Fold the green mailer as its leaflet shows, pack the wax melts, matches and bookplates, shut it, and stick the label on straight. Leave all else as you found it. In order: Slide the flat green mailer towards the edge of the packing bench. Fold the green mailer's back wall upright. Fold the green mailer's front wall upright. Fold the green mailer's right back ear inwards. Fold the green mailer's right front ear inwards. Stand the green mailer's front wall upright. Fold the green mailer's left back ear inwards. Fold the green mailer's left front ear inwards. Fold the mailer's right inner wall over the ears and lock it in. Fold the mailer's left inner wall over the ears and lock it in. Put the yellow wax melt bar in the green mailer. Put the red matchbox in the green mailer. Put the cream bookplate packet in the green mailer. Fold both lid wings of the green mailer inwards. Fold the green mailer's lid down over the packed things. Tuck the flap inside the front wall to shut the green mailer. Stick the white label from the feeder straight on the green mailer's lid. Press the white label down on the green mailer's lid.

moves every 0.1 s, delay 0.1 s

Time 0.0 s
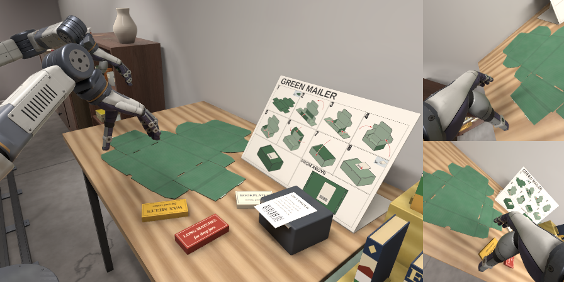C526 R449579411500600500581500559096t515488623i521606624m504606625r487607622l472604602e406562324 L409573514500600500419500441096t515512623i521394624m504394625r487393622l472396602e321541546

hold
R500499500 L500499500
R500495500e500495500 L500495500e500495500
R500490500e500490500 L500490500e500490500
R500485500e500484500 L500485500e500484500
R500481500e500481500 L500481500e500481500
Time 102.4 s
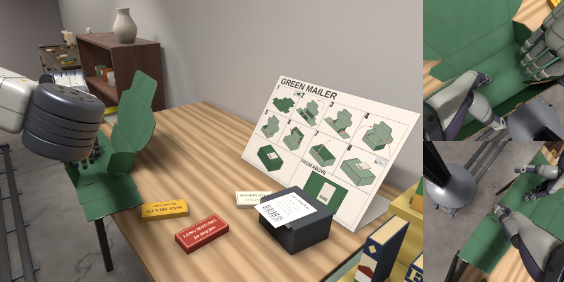C526 R415603417532582453455557569028t556604574i527644597m504650606r482645597l460623585e445543351 L388612460474586456417457464096t515509623i521396625m504395625r488395622l472397603e303590474

R522502489509496501500i501499501m500503496
R519503485510499501500i501500500
R511504482509502502500
R506504480509505502500i500501499
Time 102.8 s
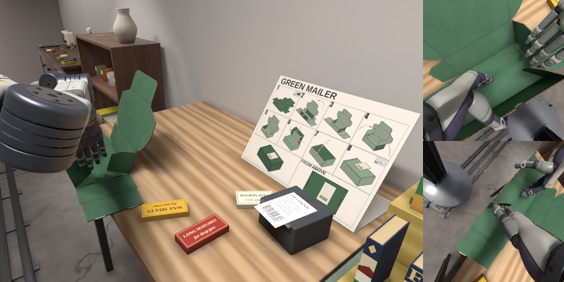C526 R422604413532588465452547574027t556604574i527643598m504650607r482645597l460623585e444539339 L388612460474586456417457464096t515509623i521396625m504395625r487395622l472397603e303590474

R501504479508507502500
R499505480507508502500
R497506481507508502500
R496506483506508502500
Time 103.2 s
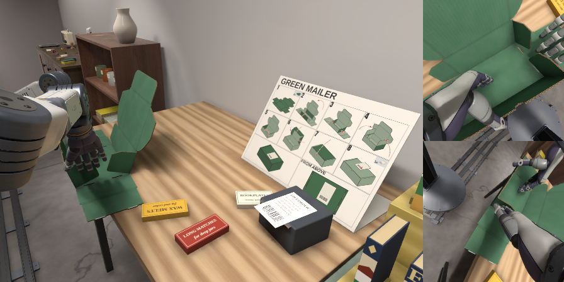C526 R422606404527592472458537583028t556604574i527643597m504650606r482645597l460623585e440535323 L388612460474586456417457464096t515509623i521396625m504395625r487395622l472397603e303590474

R495507483506509503500
R494507483505509503500
R495505487504507502500
R498503494
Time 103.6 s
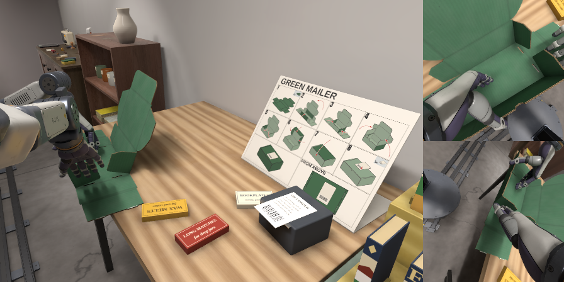C526 R419608397521595477467529590028t556604574i527643597m504650606r482645597l460623585e435531312 L388612460474586456417457464096t515509623i521396625m504395625r487395622l472397603e303590474

hold
hold
hold
hold
R501500501
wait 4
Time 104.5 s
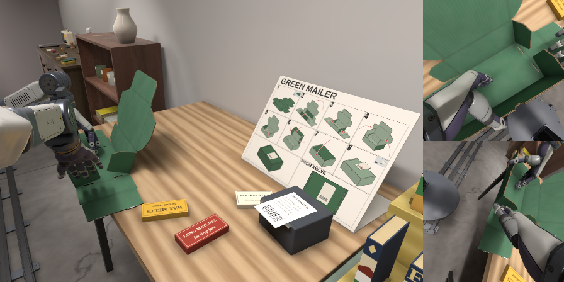C526 R419608396520595478469528591028t556604574i527643597m504650606r482645597l460623585e434530310 L388612460474586456418456464096t515509623i521396625m504395625r488395621l472397603e303590474

hold
hold
hold
hold
hold
hold
hold
hold
hold
hold
hold
hold
hold
Lr498500500
hold
hold
hold
Lr497500501
hold
hold
Lr497500501
hold
hold
Lr497500501
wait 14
Lr496500500
hold
hold
hold
Lr497500501
hold
hold
hold
hold
hold
hold
hold
Lr497500501
hold
hold
hold
hold
hold
hold
R505492501505498505500 Lt498494501i500502500m500502500r497502501l500501500
R509484502511495509500 L498510500t498493502i500503501m500504500r497503501l500502501
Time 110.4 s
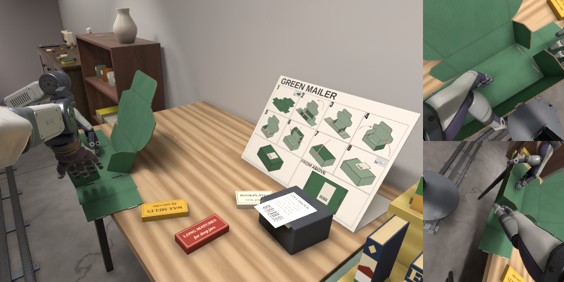C526 R419608397520596478468527591028t556604574i527643597m504650606r482645597l460623585e434530310 L388612460474586456417457464096t515509623i521396625m504395625r487395622l472397603e303590474

R512480505514495511500
R511484509514495511500 L498510500t498492502i500503500m500504500r497506500l500501500
R511493517514495512500 L498510500r497506500l500499500
R511503524514494512500 L499511500t500493502i500503499m500503500r499506500l499500500
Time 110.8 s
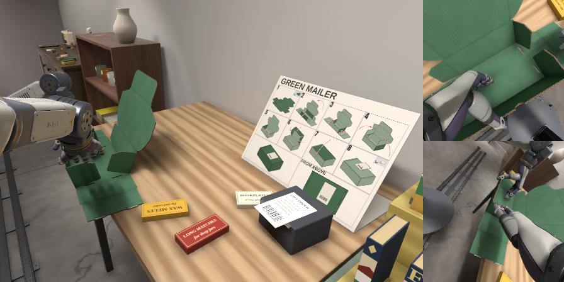C526 R422601400506600498459505591028t556604574i527643597m504650606r482645597l460623585e431523304 L388613460474586456418456464095t514510623i521400626m504400625r487397621l473403606e303590474

R510512531514494512500 Lt500487503i500500501m500501500r500506501l500501500
R509516535515494511500 L499510500t501479504i500504502m500503501
R507517537515494512500 L498509500t500475504i500506502r500504501
R507517537515494512500 Lt500471503i500509501m500504500
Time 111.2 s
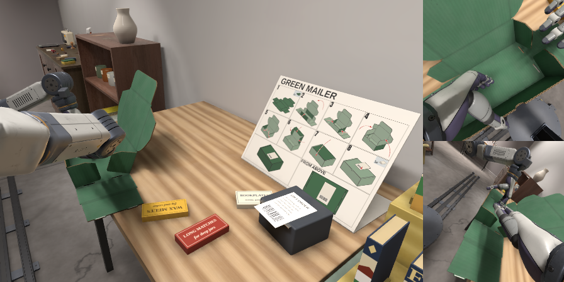C526 R426605413489598517453480586028t556604574i527643597m504650606r482645597l460623585e434530310 L388613460473585455418455465093t516510623i521403627m504403626r488402621l472404606e304590475

R506516537515495511500 L499509500t500467502i500506501m500504500
R506516536514495510500e502536531
R504514532511495509500 Lt499480501i500497499m500501500
R504511526509496507500 Lt499489501i500493499m500498500
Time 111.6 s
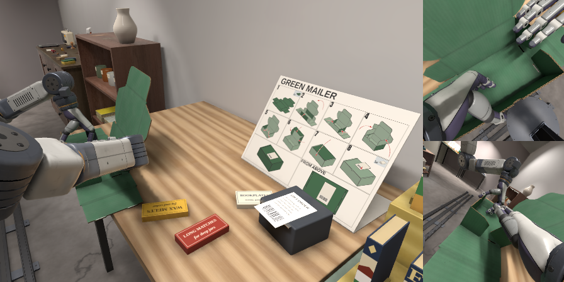C526 R427611428473590534452456576028t556604574i527643597m504650606r482645597l460623585e435545321 L388613460472584454418454465072t517497625i520414629m504407626r488405621l472404606e304590475

R502507518506498505500 Lt498495501i500490498m500496500
R502505511504499503500 Lt498497501i500490498m500496500
R502503506 Lt498498501i500492498m500497500
Lt498494501
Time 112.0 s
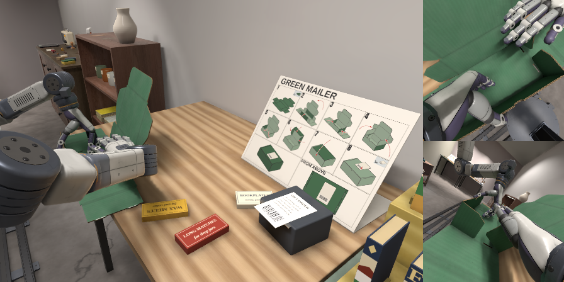C526 R427614434466585540453447570028t556604574i527643597m504650606r482645597l460623585e435553330 L388613460472584454419454465084t517504624i520408628m504404626r488405621l472404606e305590475

R501500501500500500500
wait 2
R501501500
hold
R501501499
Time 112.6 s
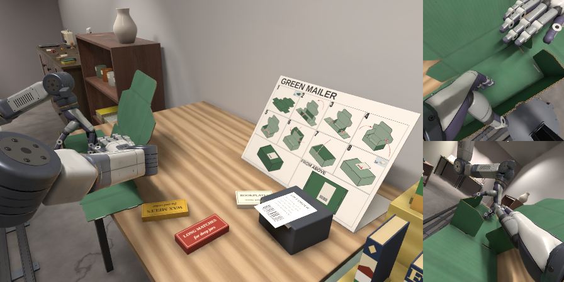C526 R427614434466585541452447570028t556604574i527643597m504650606r482645597l460623585e434554330 L388613460472584454419454465089t517509623i520406627m504403626r488405621l472404606e304590475

hold
hold
hold
R501508500
R500514498 L500509500
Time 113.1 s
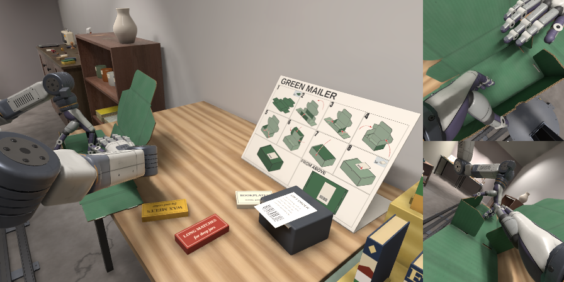C526 R427614434466585541452447570028t556604574i527643597m504650606r482645597l460623585e434553330 L388613460472584454419454465089t517509623i520406627m504403626r488405621l472404606e304590475

R496514496
R492509495 L500509500
R490507494 L500510500
R489507494 L501510500
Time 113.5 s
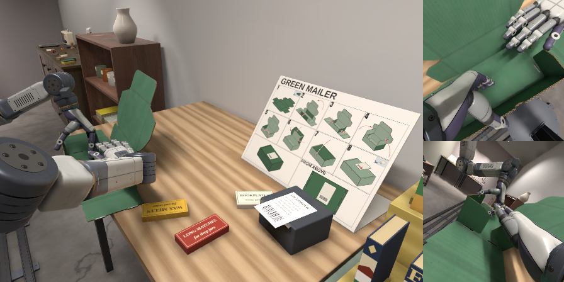C526 R425618432466585541453447570028t556604574i527643597m504650606r482645597l460623585e433555329 L388613461472584454419454465089t517509623i520406627m504404626r488406621l472404606e305590475

R490507495
R491508495
R493507496l501500501
R496506498
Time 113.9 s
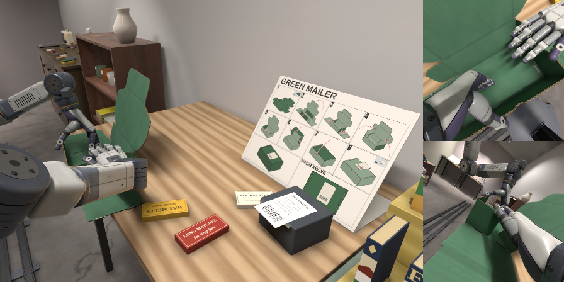C526 R421620430466585541452447570028t556604574i527643597m504650606r482645597l460623585e431556327 L389613461472584454419453465089t517510623i520406627m504405626r488407622l472404606e305590475

hold
R500504500
Rt503498501l499498502
Rt504498501
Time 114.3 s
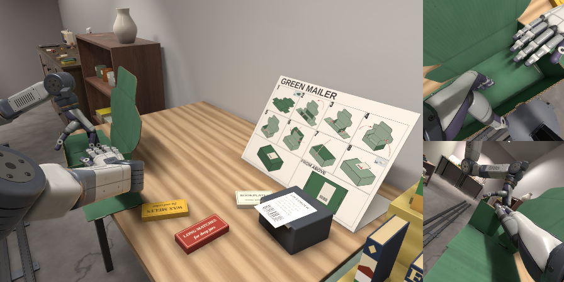C526 R419620429466585541452447570026t553605574i527643597m504650606r482645597l461624584e431556326 L389613461472584454419454465090t517510623i520406627m504405626r488407622l472404606e305590475

hold
R500501501498500502500t505497501l498499500
R499496501496500505500t505497501e506494503
R502493502494500508500t505497501
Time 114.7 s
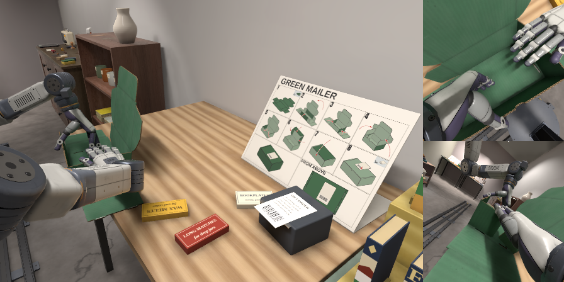C526 R419620429465585540453447571027t555604574i527643597m504650606r482645597l460622585e431556326 L389613461472584454419454465090t517510623i520406627m504405626r488407622l472404606e305590475

R507493504494499508500t501499500
R509497505494499509500t498501500l501501500
R508502504493499510500
R503505501493500509500
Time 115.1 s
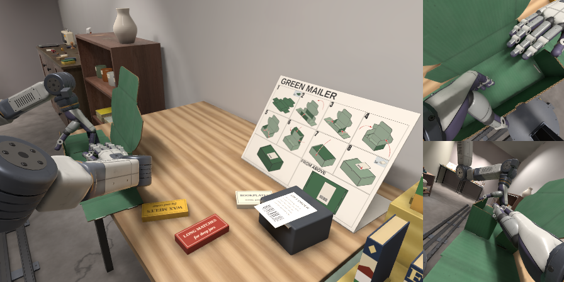C526 R420618430454583533459448575029t557603575i527643597m504650606r482645597l459623585e433554329 L389613461472584454419453465089t517510623i520406627m504405626r488407622l472404606e305590475

R498506499496500506500
R493508496l499500500
R491509494
R492510494498500501500
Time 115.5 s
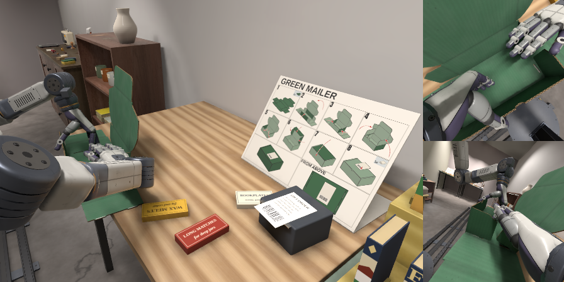C526 R419618429449581530462448576028t556603575i527643597m504650606r482645597l461626582e434556331 L389613461472584454419454465089t517510623i520406627m504405626r488407622l472404606e305590475

R494510496498500500500
R497510498500500499500l498497503
R500511500501501497500
R503510501501501497500l497497503
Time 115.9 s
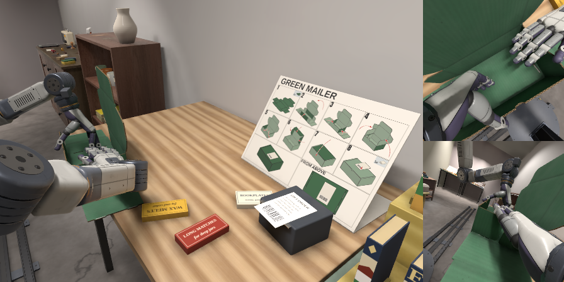C526 R416620427452582531460448575028t556603575i527643597m504650606r482645597l461625582e432556329 L389613461472584454419454465089t517510623i520406627m504405626r488407622l472404606e305590475

R503509501501501498500l498495504
R503508501l498496504
R502507501499500501500t499501500
Rl499496504
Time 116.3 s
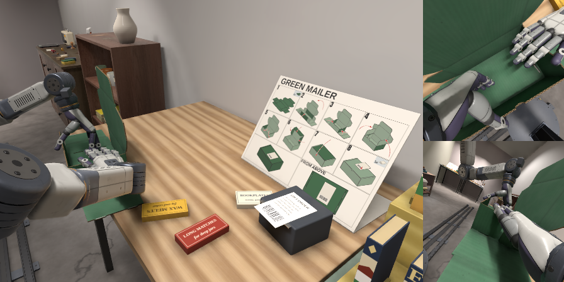C526 R417621428456583535458447574028t556604574i527643597m504650606r482645597l460623584e431557328 L389613461472584454419454465089t517510623i520406627m504404626r488406622l472404606e305590475

Rt499500500l499495505
Rt501500500l499497504
Rt500500501 L500507500
Rl499498503 L498494501
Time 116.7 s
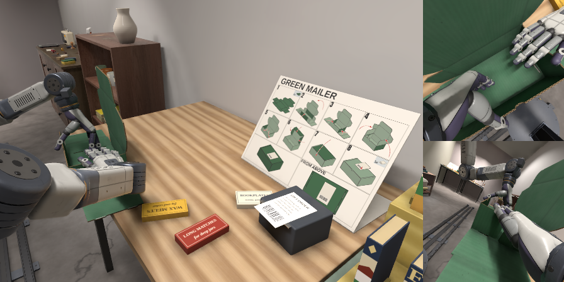C526 R417621428456583535457447573028t556604574i527643597m504650606r482645597l460622586e431557328 L389613461472584454419453465089t517510623i520406627m504404626r488406622l472404606e305590475

Rl499497503 L497478502
Rt500499500l499498503 L498465503t499490502i501497499m500500499l500500501e508494511
Rt499500500 L498461503500501499500t500494501i501498500m500501500e510489522
L496467507500503499500t500495500i500499499e505485530
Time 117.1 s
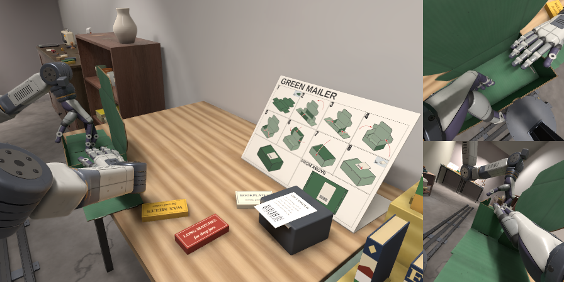C526 R417621428456583535457447573028t557603574i527643597m504650606r482645597l460623585e431557328 L387603461472584454419453465077t515497626i521406628m504403625r487405622l472404606e307589477

R501508499t501500500l499498502 L495475512501507497500t500505499i500500498m500503500r500501500e499483534
Rl499497504 L495485518501511495500t500501500i500495499e490482534
Rt498501501l499497503 L495492522502515493500t500507499i500496499m500502500r500500499e483482534
Rt496501501 L494497524502516492500t500500499i500498499r500499500e480484527
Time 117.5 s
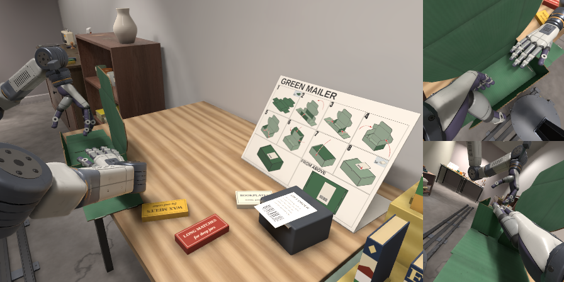C526 R417621428457583535457447573029t559603574i527643597m504650606r482645597l460624584e431556328 L385594466472586459413459474078t515497625i521403626m504405625r487405622l472404607e307583490

Rt495501501l499497503 L494499525502517492500t500494500i500505500m500501500l500499500
Rt495501501l499496503 L493500526502517491500t500503499i500502499m500499500
Rt497501501 L493500526503517491500r500499500
Rt497501501l499497503 L493499525503517492500
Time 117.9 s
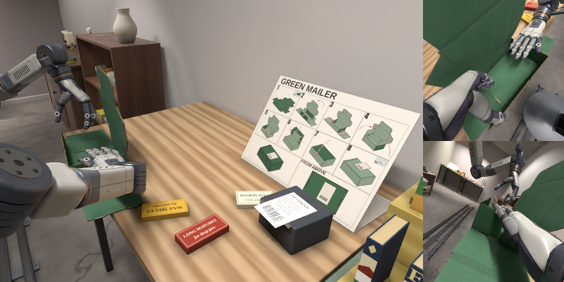C526 R417621428456583535457447573028t556604574i527643597m504650606r482645597l460622585e431556328 L382593477474591468405470494077t515497625i521406626m504405625r487404622l472404607e299577499

Rl499497503 L493499525503518492500t500504500i500498500m500498500r500499500l500498499
L493499525502518491500m500499500l500498499
L493500525502517491500t500502500m500499500r500499500
Rl499498503 L493499525503517491500m500499500
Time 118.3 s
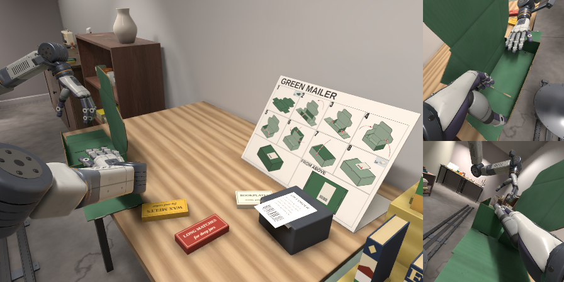C526 R417621428456583535458447573027t555604574i527643597m504650606r482645597l460621586e431557328 L379593487479595478403482518084t515503624i521403625m504404625r487403622l473404607e292573504

Rt499499501 L493499525503517492500i500499500r500499500l499498499
L492499526503517492500m500499500
Rl499498503 L492500526502517492500t500501500i500499500m500499500r500499500l499497499
Rt498500501l499498502 L492500525502518491500
